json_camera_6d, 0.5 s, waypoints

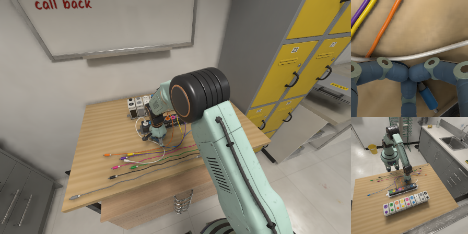R -94 144 780, 0 72 69, -34 -65 68, 0, tips 0 -10 130, 7 4 131, -6 2 130. Base. Camera 647, 0 -72 -70
{"arm": {"position": [-0.094, 0.144, 0.780], "rotation": [-0.942, 0.234, -0.241, -0.336, -0.653, 0.679], "gripper": 0.000, "thumb": [0.000, -0.010, 0.130], "index": [0.007, 0.004, 0.131], "middle": [-0.006, 0.002, 0.130]}, "base": [0.000, 0.000, 0.000]}

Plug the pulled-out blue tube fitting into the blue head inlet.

{"arm": {"position": [-0.094, 0.143, 0.780], "rotation": [-0.943, 0.232, -0.238, -0.333, -0.654, 0.680], "gripper": 0.000, "thumb": [0.000, -0.007, 0.129], "index": [0.001, 0.000, 0.127], "middle": [-0.001, 0.000, 0.128]}, "base": [0.000, 0.000, 0.000]}
